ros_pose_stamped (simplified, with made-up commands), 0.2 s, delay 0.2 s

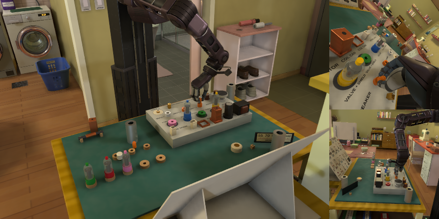R 414 -117 88, 0 0 -100, -41 -91 0, 9, tips 12 28 104, 20 50 105, 5 51 105, -9 34 56, -18 33 50. Base. Camera 999 -1020 640, -58 66 -49, 76 64 -4
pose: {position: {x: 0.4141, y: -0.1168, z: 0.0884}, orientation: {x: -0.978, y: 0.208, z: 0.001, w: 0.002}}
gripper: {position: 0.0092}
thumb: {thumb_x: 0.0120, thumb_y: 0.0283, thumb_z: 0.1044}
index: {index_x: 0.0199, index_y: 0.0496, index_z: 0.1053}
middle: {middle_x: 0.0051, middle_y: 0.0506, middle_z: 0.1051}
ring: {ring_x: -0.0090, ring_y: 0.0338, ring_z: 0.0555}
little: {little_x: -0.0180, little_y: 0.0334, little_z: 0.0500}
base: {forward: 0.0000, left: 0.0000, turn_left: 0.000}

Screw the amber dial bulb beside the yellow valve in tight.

pose: {position: {x: 0.4142, y: -0.1173, z: 0.0888}, orientation: {x: -0.801, y: 0.598, z: 0.001, w: 0.001}}
gripper: {position: 0.0000}
thumb: {thumb_x: 0.0142, thumb_y: 0.0424, thumb_z: 0.1002}
index: {index_x: 0.0186, index_y: 0.0442, index_z: 0.1035}
middle: {middle_x: 0.0051, middle_y: 0.0456, middle_z: 0.1031}
ring: {ring_x: -0.0083, ring_y: 0.0338, ring_z: 0.0514}
little: {little_x: -0.0172, little_y: 0.0343, little_z: 0.0465}
